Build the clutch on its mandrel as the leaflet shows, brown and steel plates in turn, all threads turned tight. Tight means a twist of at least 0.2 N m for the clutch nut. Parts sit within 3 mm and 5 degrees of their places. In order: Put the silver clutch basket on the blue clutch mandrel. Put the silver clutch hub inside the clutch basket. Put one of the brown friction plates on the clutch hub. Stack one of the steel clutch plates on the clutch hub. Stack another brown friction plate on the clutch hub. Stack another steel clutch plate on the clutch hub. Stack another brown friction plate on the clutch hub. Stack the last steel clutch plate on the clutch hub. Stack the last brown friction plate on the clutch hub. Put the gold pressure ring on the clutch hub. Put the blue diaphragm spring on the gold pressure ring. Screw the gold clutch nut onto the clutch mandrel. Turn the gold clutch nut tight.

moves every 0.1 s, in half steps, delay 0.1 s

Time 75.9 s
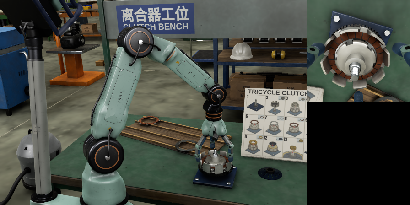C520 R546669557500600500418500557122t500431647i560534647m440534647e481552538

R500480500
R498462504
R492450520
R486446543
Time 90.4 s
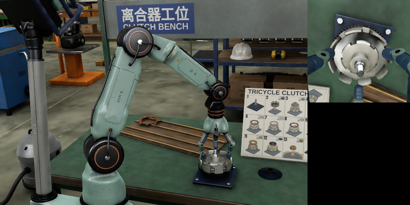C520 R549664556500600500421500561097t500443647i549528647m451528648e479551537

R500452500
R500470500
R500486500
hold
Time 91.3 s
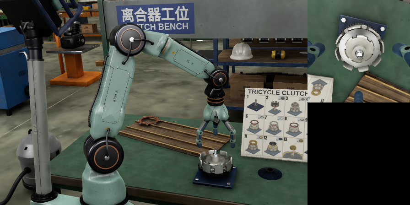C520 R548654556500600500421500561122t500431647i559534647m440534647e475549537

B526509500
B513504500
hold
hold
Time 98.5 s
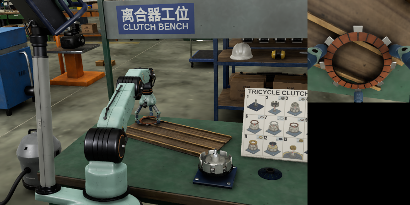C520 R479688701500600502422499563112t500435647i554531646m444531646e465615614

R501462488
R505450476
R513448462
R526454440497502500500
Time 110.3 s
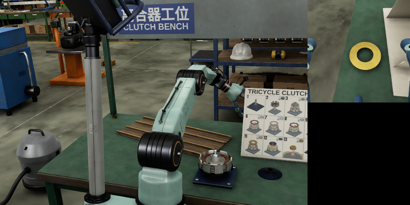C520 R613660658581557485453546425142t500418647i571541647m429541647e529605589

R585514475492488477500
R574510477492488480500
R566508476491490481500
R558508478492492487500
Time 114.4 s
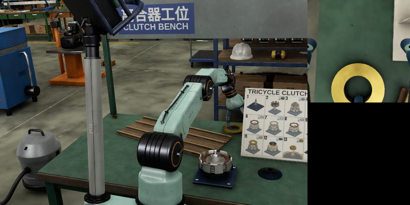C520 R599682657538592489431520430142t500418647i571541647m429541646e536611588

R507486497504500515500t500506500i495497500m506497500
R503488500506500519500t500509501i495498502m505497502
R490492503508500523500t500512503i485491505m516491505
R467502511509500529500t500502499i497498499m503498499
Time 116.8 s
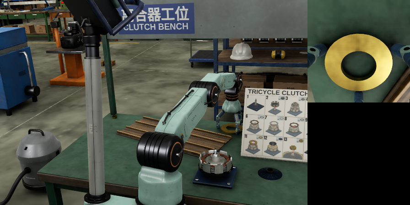C520 R585690662501600500427501432115t500434646i557533646m444532646e541617587

Rt500502500i495497500m505497500
Rt500503500i499500500m505497500
Rt500504500m501500500
Rt500500501i497499500m502499500
Rt500504501i491495501m508495501
Rt500509501i485491501m515492501
Rt500512500i483490500m518490500
Ri483491500
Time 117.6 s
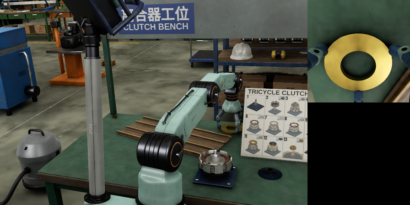C520 R585690662501600500427501432106t500438647i554530647m448529647e541617587

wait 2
R492482497
R486462492
R476446485500504500500
R468442479499510502500
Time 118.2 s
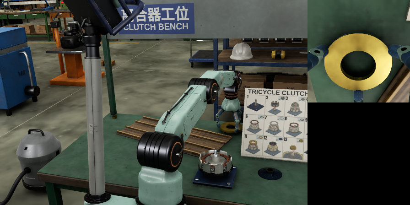C520 R584686661501600500427500432106t500438647i554530647m448529647e540612586

R455442470499514502500
R443448459500518500500
R433448446500522500500
R427448437500526500500
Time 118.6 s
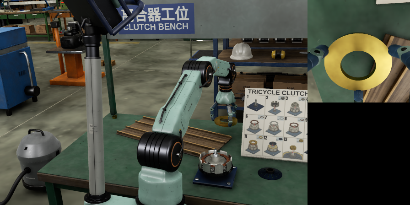C520 R574675655500600500420500440106t500438647i554530647m448529647e534591580

R428452428497530500500
R437458423497532500500
R448462415499534502500
R455466408499534502500
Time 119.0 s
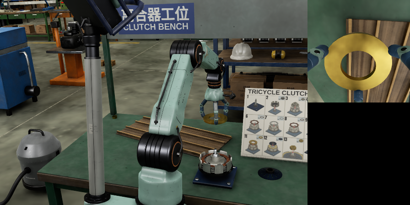C520 R559664640501600501409501459106t500438647i554530647m448529647e523569567

R465470401497536500500
R476476396497538500500
R486482393497538500500
R493486394497536500500
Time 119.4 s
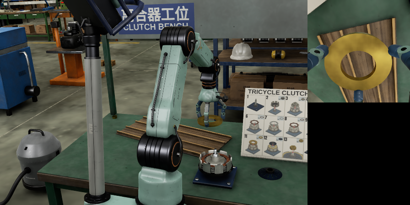C520 R551658618501600501401501485106t500438647i554530647m448529647e515555550

R496488393499534502500
R495490390499534502500
R495492390497530500500
R496492393497526500500i482492500m517492499
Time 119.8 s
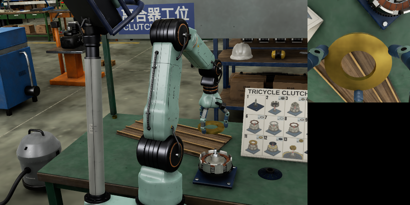C520 R549656595500600501401500512106t500438647i554530647m448529647e508547533

R496494393497524500500
R497498394497520500500
R497506399497516500500
R497510422497510500500
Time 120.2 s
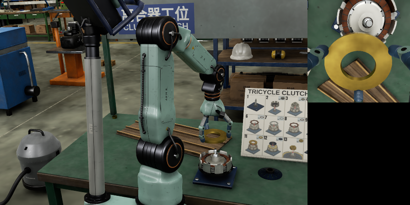C520 R548655571500600501404500529106t500438647i553530647m448529647e498543519

R501506461497504500500
hold
R502498501
hold
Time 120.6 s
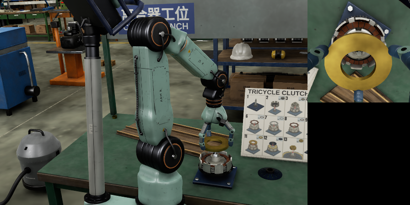C520 R547657561500600500406500534106t500438647i553530647m448529647e493543516

R500500500
R506508499498502499500
R510516497
R507524493
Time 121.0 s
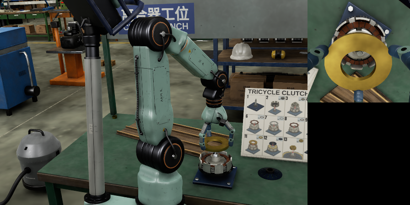C520 R548657560500600500406500534106t500438647i553530647m448529647e494543516

R503528490
R498530486
R493528485
R495520489
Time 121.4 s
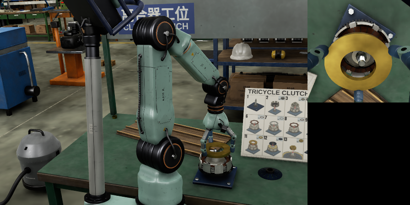C520 R549664558500600499406500535106t500438647i553530647m448529647e497543519

R497514493
hold
hold
hold
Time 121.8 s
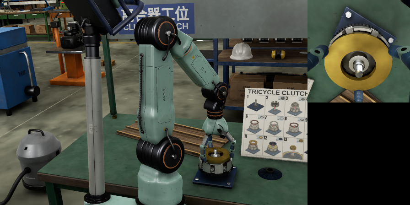C520 R548667557500600499406500535106t500438647i553530647m448529647e498543520

R498506499
R497512500t500508500i487494500m513494500
Rt500503500i496498500m504498500
Rt500499500i501501500m499501500
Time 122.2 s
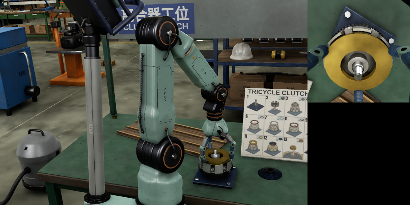C520 R547669557500600499406500535107t500438647i554530647m448529647e499544521

Rt500497500i503502500m497502500
Rt500495500i504502500m496502500
Rt500493500i506503500m492504500
Rt500495500i504503500m494504500
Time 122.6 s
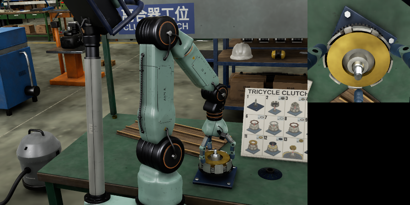C520 R547669557500600499406501535115t500433647i557532647m444532647e499544521

Rt500498500
hold
hold
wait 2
R503490502t500507500i495497500m505497500
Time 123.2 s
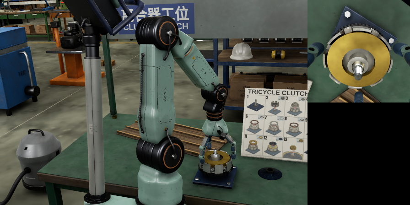C520 R548669557500600499406501535124t500430647i560535647m440535647e499544521

R506480505t500513500i490494500m510494500
R511468508500502500500i490494500m510494500
R519458511500504500500t500507500i490494500m510494500
R530458509500508500500t500503500i490494500m510494500
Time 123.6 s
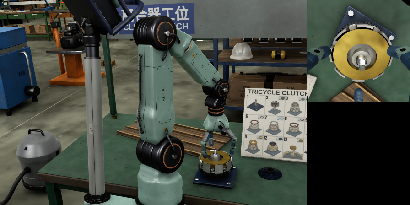C520 R549663558500600499407501536101t500442647i551529647m449529647e497543520

R543464506500512500500t500504500i490494500m510494500
R554478500500518500500t500506500i490494500m510494500
R562490496500520500500t500508500i490494500m510494500
R568498495500524500500t500508500i490494500m511494500
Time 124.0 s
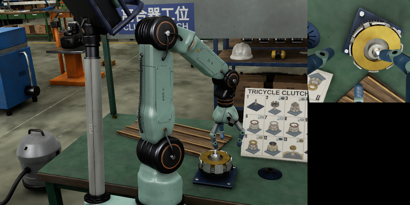C520 R558657559500600500410500544082t500447647i540523647m460523647e498544521

R569502493500526500500t500511500i491495500m510495500
R569506493498528499500t500512500i495498500m505498500
R569512493500530497500t500512500i496498500m503498500
R566522494500532497500t500503499i495497499m506497499
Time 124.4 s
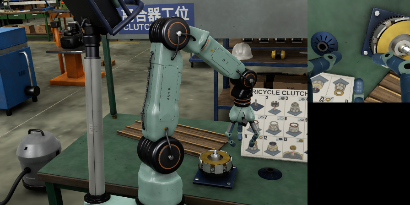C520 R575657557499600499422500562055t500462647i529517647m471517647e508546527

R564530494500534500500t500509497i485491495m515491495
R558538495500532500500t500504499i496498499m504498499
R552544496500530497500t500510498i493496497m507496497
R548550498500530497500t500499502i508504503m492505503
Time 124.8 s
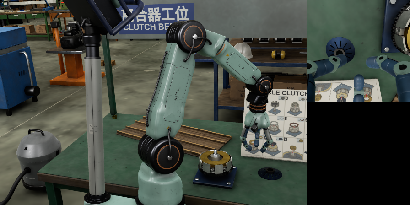C520 R588665556499600500439500580036t500470645i520512644m480512644e521550532

R543554499501528498500
R536552499500524500500m492504502
R530546499498522499500
R523538499500518497500t500499500i501501500
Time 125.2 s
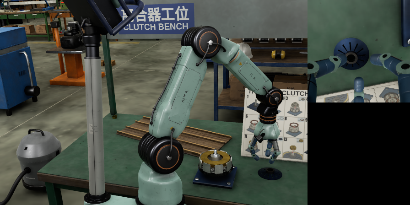C520 R597676556499600499457500590047t500469647i527515647m473516647e533555536

R520530500501514498500
R513520499500510500500
R508512499500506500500
R504506501
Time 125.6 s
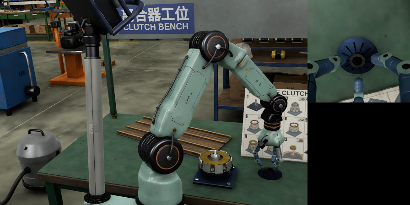C520 R601682555499600499466500594048t500468647i527516647m472516646e540559537

hold
hold
hold
R500514500
R503526500
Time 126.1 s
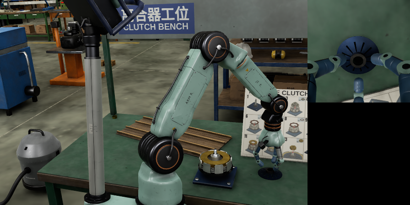C520 R601682556499600500466500594048t500468647i527516647m472516646e541560538

R503528500
R502522501
R500512500
hold
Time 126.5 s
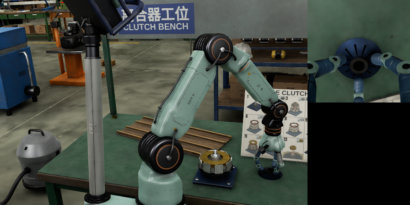C520 R601688556499600499466500594048t500468647i527516647m472516646e544562539

hold
Rt500506500i495497500m504498500
hold
Rt500506500i495497500m504498500
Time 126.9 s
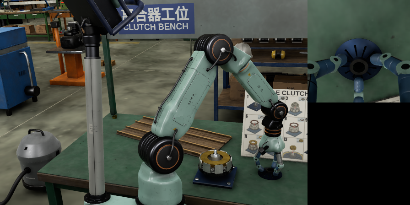C520 R601688556499600500466500594043t500471647i525515647m474515646e544563539

Rt500506500i495497500m504498500
Rt500505500i495497500m504498500
Rt500506500i495497500m504498500
Rt500501499i499499499m504498500
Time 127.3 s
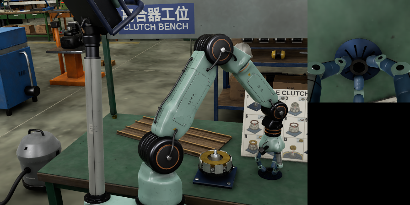C520 R601688556500600500466500594032t500477647i520512647m478513646e544563539

Rt500500499i500500499m504498500
Rt500504499i496497498m502499499
Rt500508498i490494497m506496497
Rt500510497i488493496m508495496
Ri489493495m509495496
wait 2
R500480500
